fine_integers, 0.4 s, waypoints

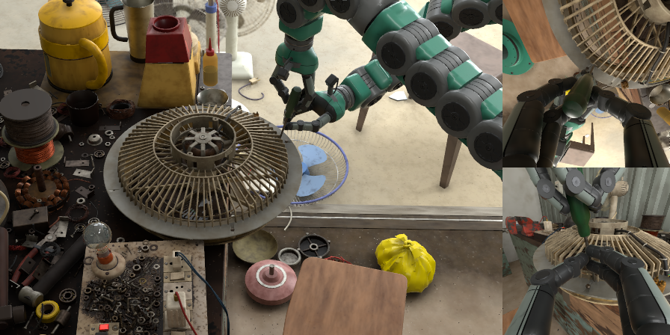R 777 -62 114, 50 87 2, 87 -50 6, 0, tips 0 -5 145, 12 7 146, -12 6 146. L 778 -54 186, 3 -1 -100, 99 -15 3, 1, tips 0 12 143, 12 -19 146, -12 6 141. Camera 435 1195 1163, 24 -70 -67, -94 -35 3
77692,-6211,11392,-15519,-9584,-16322,0,0,-515,14509,1152,709,14563,-1151,627,14593,77787,-5438,18566,23606,20336,223,140,0,1192,14335,1152,-1920,14649,-1151,604,14083

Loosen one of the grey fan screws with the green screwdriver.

77866,-6239,11641,-14911,-10000,-16955,1818,0,-1828,14518,1152,1709,14663,-1151,1727,14693,77788,-5436,18586,23606,20330,218,0,0,-909,13234,1152,630,13548,-1151,1417,13598
